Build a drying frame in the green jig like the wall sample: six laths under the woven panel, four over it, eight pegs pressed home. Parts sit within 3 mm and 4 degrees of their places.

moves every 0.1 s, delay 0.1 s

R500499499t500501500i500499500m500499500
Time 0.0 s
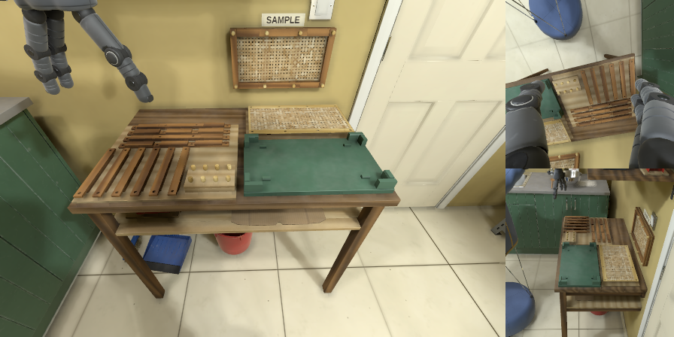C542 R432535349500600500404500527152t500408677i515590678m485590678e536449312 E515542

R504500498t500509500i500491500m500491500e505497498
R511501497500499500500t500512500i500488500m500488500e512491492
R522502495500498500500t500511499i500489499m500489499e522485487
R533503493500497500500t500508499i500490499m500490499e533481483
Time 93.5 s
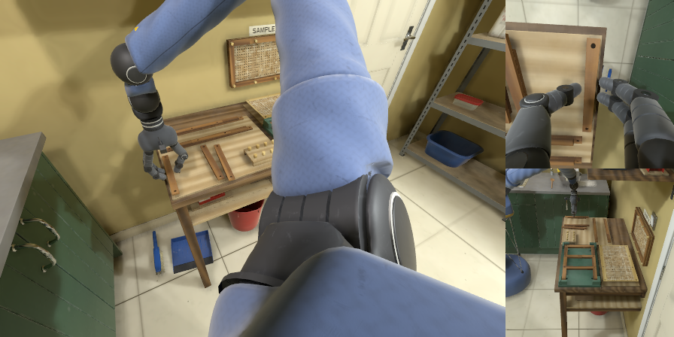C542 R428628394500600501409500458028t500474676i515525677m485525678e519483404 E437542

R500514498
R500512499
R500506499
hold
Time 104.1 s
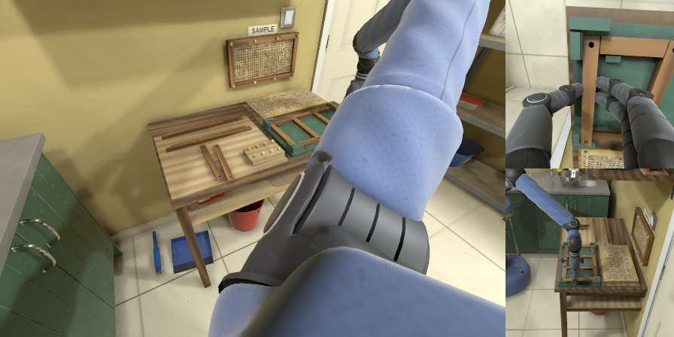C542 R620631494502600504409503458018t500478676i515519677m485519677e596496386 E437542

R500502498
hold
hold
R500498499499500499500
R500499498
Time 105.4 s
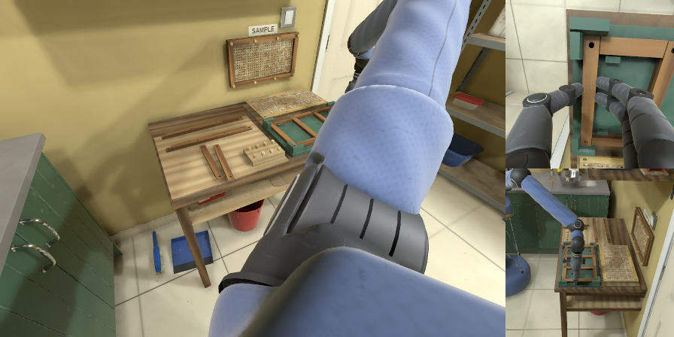C542 R620632494504600498410502457019t500478676i515519678m485519677e591499391 E437542

hold
R500502499t500510496i500492497m500492498
R500500499t500504499i500497499m500497499
R500499499t500499500i500501500m500501500
R500498498t500498500i500502500m500502500
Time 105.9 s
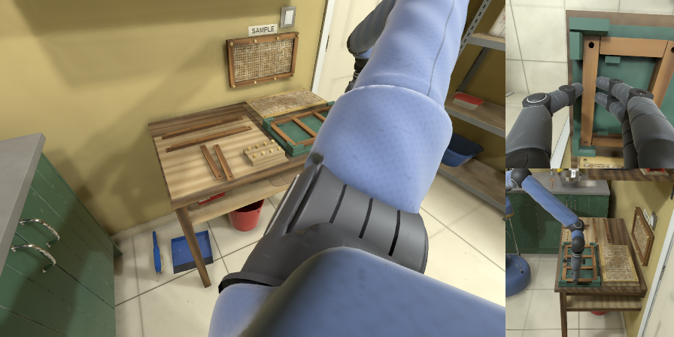C542 R620632494504600497409502458019t500477676i515519678m485519677e591499391 E437542

R500498498t500497500i500503500m500503500
hold
hold
hold
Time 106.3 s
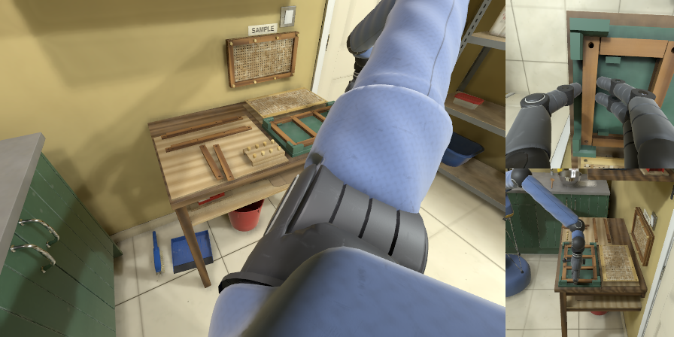C542 R620632493505600497409503458025t500474677i515522678m485521676e590498391 E437542

R500492499t500498500i500504500m500505501
R499485499500499500500i500505500m500507502
R496477499501498500500t500498500m500504501
R492473500502496499500
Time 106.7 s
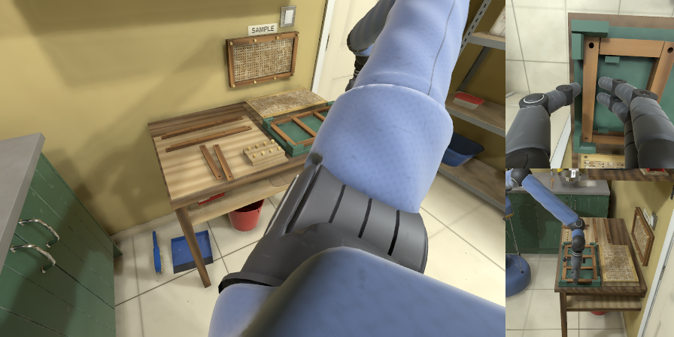C542 R619628493505600497410503457032t500472677i515526678m485527678e590495389 E437542

R486475503503492499500
R480482504504488499500
R477490505505485499500m500501500
R476495506506484499500
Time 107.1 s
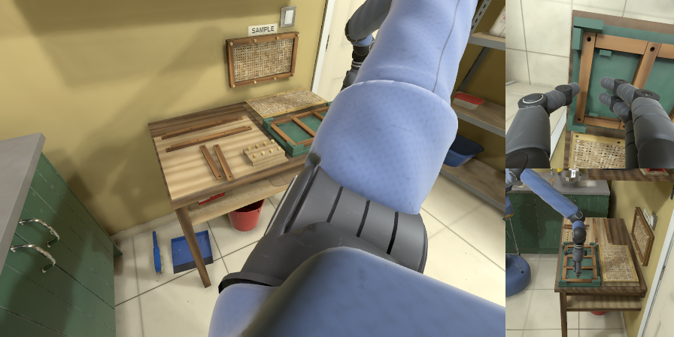C542 R613619495507600503417507445033t500471677i515527678m485527678e588487386 E437542

R477497505507483499500
R479498504507483499500
R480498503507483499500
R481499503507484499500
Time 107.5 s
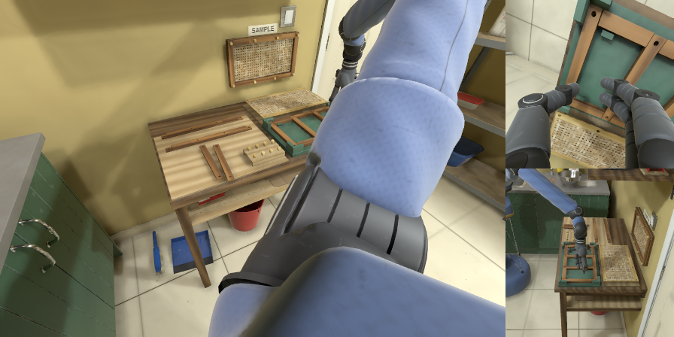C542 R603619498507599514433515427034t500471677i515527678m485528678e588481382 E437542

R482499503507484499500
R482499504507483499500
R483498504507483500500
R483498503506484500500
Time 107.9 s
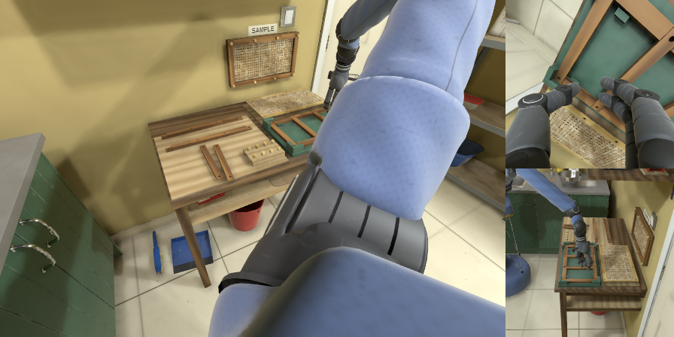C542 R595619501505597525454524415034t500471677i515527678m485528678e589478379 E437542

R483499503506484499500
R483499503507483499500
R483499503507483499500
R483498504507484499500
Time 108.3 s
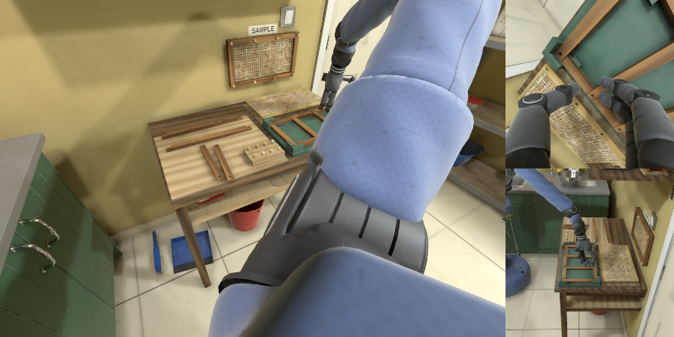C542 R587619503499594534477533409034t500471677i515527678m485528678e590476378 E437542

R482498504507484499500
R482498504507483499500
R481499503507483499500
R481499504507483499500
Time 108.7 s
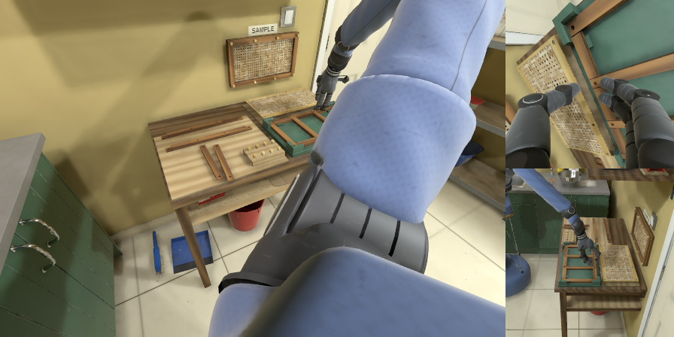C542 R580619506493591541498541409034t500471677i515527678m485528678e590476377 E437542

R480499505506483499500
R478499506506484499500
R475500507507484499500e497510510
R474501507507484499500
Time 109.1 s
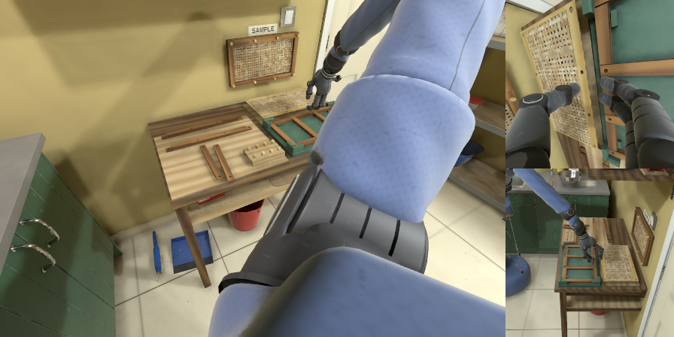C542 R569619509483586547524550417034t500471677i515527678m485528678e589477378 E437542

R477503505505488500500
R482505504503493500500
R489505502
R494503501
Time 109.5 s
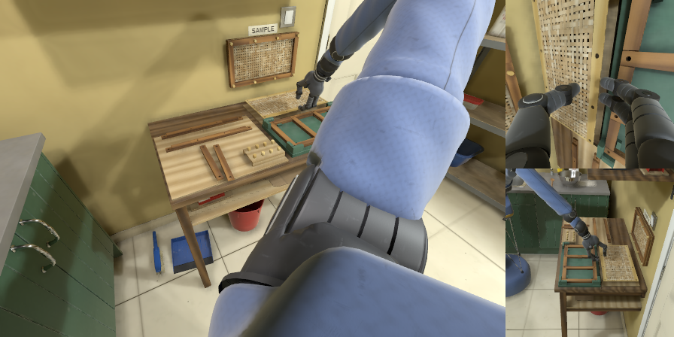C542 R561621512477584549537555425034t500471677i515527678m485528678e588479381 E437542

hold
hold
hold
hold
hold
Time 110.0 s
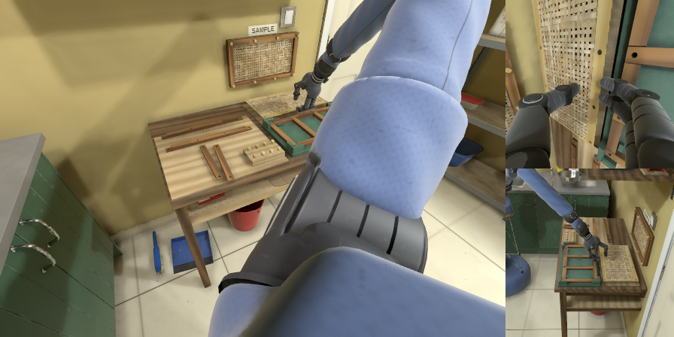C542 R559622512476584550537555425034t500471677i515527678m485528678e588480382 E437542

R500504499
R499510500
R498509504500500501500
R496504507
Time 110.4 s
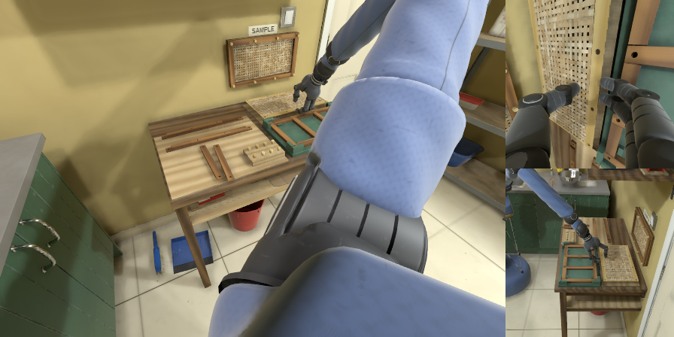C542 R559625513476584549537555425034t500471677i515527678m485528678e588482383 E437542

R496501507
R496502507
R496503507
R496504507
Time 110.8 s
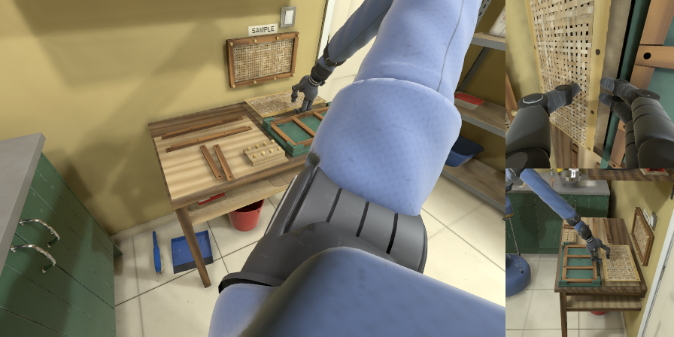C542 R557627517476584549536555425034t500471677i515527678m485528678e587485385 E437542

R496505507501500500500
R497504506502500501500
R497502505503500501500
R497501505503500501500
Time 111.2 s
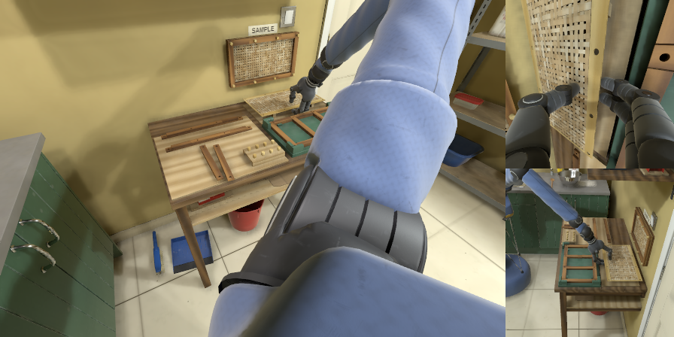C542 R555630520475582551536557426034t500471677i515527678m485528678e587489388 E437542

R498500504504500502500
R498498503505500503500
R499497501504500502500
hold
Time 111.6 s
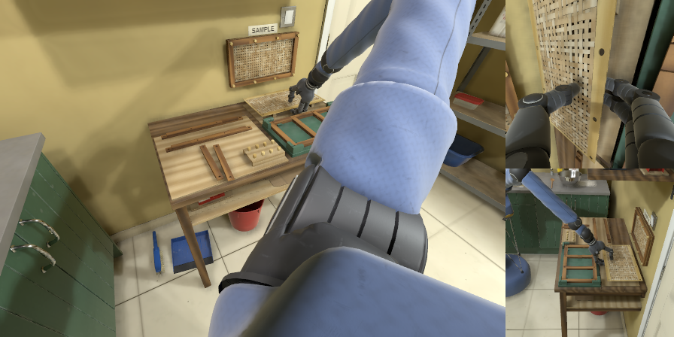C542 R554630522473579555534562429034t500471677i515527678m485528678e589491388 E437542

hold
Rt500504500i500496500m500497500
Rt500505500m500496500
Rt500505500i500496500m500496500
Rt500505500i500495500m500496500
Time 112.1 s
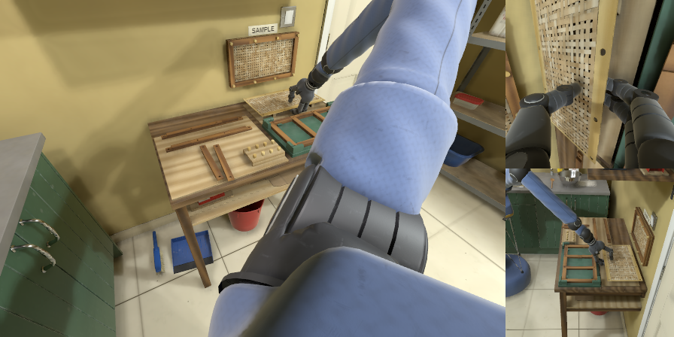C542 R554630522473578556534562429027t500475677i515524678m485525678e589491388 E437542

Rt500505500m500496500
Rt500505500i500495500m500496500
Rt500505500i500495500m500496500
Rt500505500i500495500m500496500
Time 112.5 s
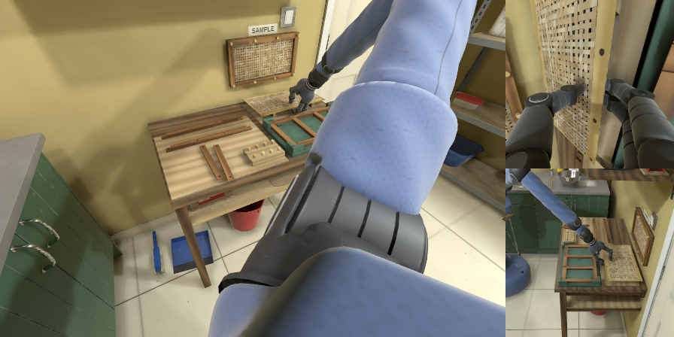C542 R554630522473578556534562429016t500481677i515520678m485521678e589491388 E437542

Rt500501500i500500499m500496500
Rt500501499i500499499m500499500
Rt500505498i500496499m500498499
Rt500509497i500493498m500496498
Rt500510496i500492497m500494497
Rm500494498
Rt500508497i500493498
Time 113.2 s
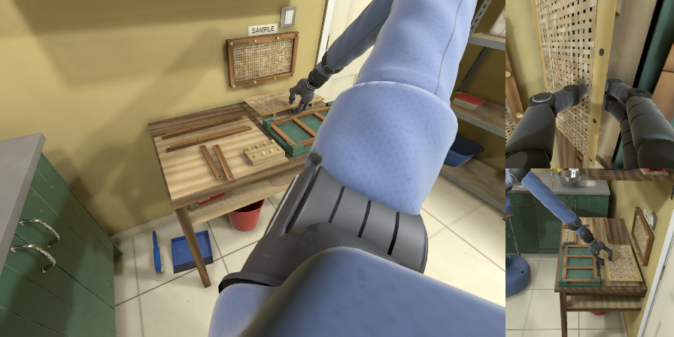C542 R554630522472578556534563430009t500486675i515517677m485517677e589491388 E437542

Ri500493498
hold
R500498498500500500500t500510496i500491497m500492497
R501495497504500502500t500517492i500485494m500486495
R502492496508500504500t500522489i500481492m500483493
R501488496512500506500m500484493
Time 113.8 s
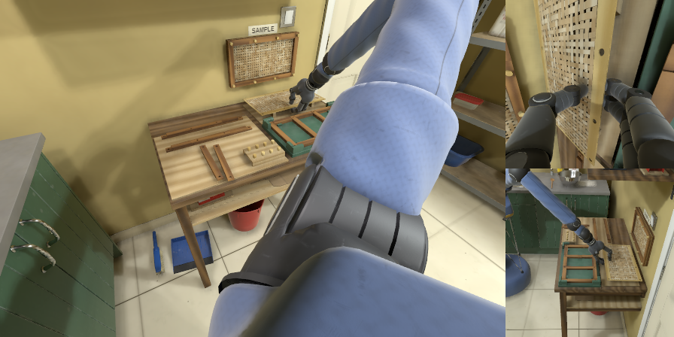C542 R554629522471575560533566433003t500489674i515515677m485515677e592491386 E437542

R501484497514500507500t500517492i500482492m500483493
R500482497515500507500t500514494i500481491m500483492
R500480497514500507500t500512495m500483492
R500478498514500507500
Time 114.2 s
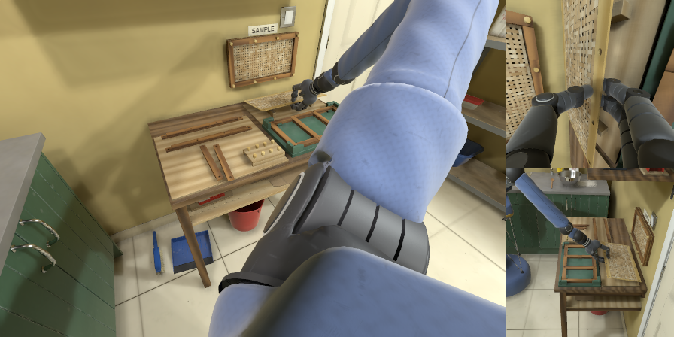C542 R554623521465558573525581448000t500494672i515513677m485513676e599492382 E437542

R500477497515499508500
R501477496515499508500t500514493i500482492m500484493
R502477494515500507500
R504478491514500507500
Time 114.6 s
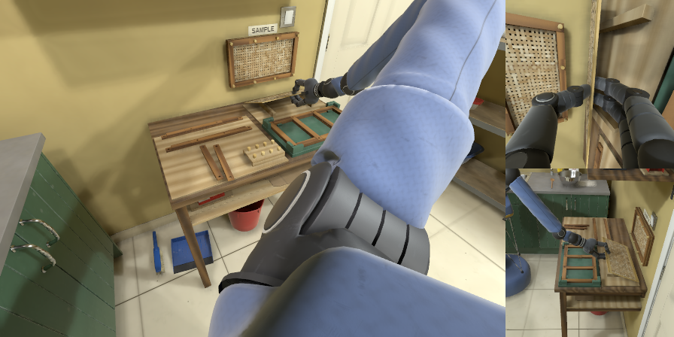C542 R555613521460538583517592466000t500492673i515512676m485512676e604495379 E437542

R506481487511500506500
R509487481508500504500
R511492475505500503500
R515497469503499502500
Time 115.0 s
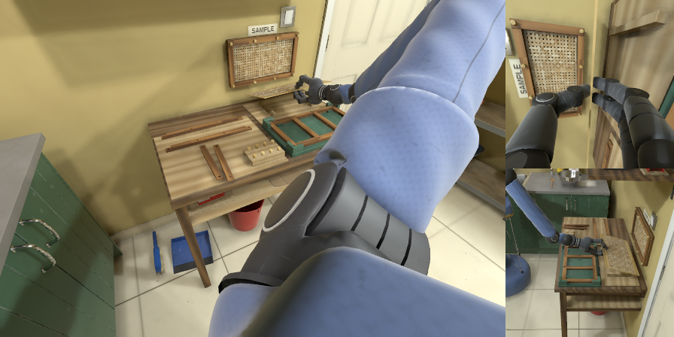C542 R558607514458524588510597478000t500492673i515512676m485512676e608495375 E437542

R517500465502499501500
R518501463502500501500
R519501463503500501500
R519502462
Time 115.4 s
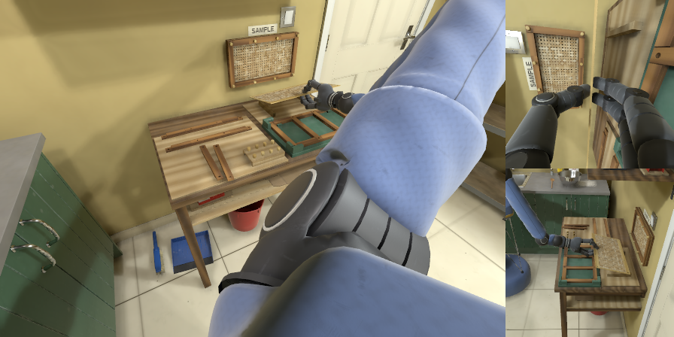C542 R564607501458522588509598480000t500492673i515512676m485512676e610492372 E437542

R518502462502499501500
R518502462502499501500
R519502462503499501500
R519503462503500501500
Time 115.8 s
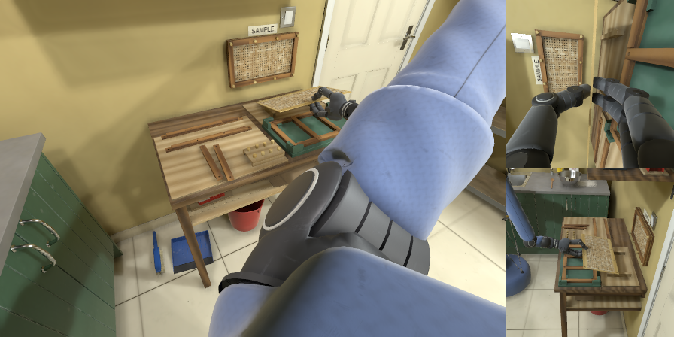C542 R573608483457519589508598483000t500492673i515512676m485512676e615490366 E437542

R518505462502500502500
R517506463
R516506465501499501500e513512493
R513504472e518513487
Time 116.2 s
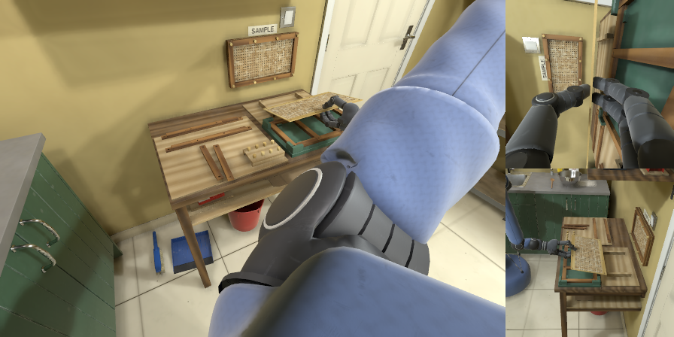C542 R580611469458516589507599485000t500492674i515512676m485512676e617491363 E437542

R510503478e522513481
R506502486e515511488
R502501493
hold
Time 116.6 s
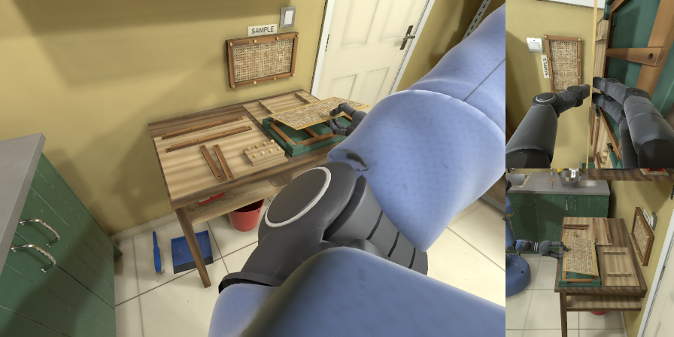C542 R585613459457515589506599486000t500492674i515512676m485512676e625494356 E437542

hold
R499498499501500500500
hold
hold
